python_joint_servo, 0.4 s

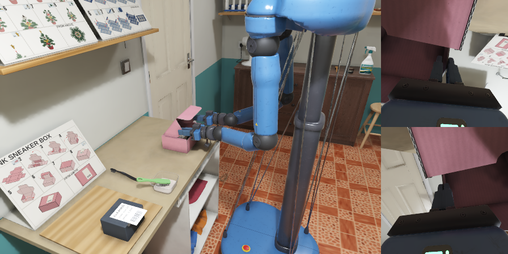R joints -32 -17 92 -98 -35 107, 495 -104 128, 99 -5 -13, 5 100 4, 2. L joints -35 -15 91 -97 -36 106, 497 83 129, 99 2 -12, -2 100 -3, 15. Torso joints 765. Base. Camera -97 1209 807, 38 -80 -46, -91 -42 -3
right.servo_j([-0.563, -0.293, 1.614, -1.709, -0.614, 1.864])
right.gripper.move(0.002)
left.servo_j([-0.612, -0.266, 1.592, -1.700, -0.633, 1.848])
left.gripper.move(0.015)
torso.move(0.765)
base.move(0.000, 0.000, 0.000)

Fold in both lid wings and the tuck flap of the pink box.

right.servo_j([-0.565, -0.293, 1.612, -1.713, -0.619, 1.865])
right.gripper.move(0.000)
left.servo_j([-0.615, -0.275, 1.603, -1.689, -0.634, 1.841])
left.gripper.move(0.026)
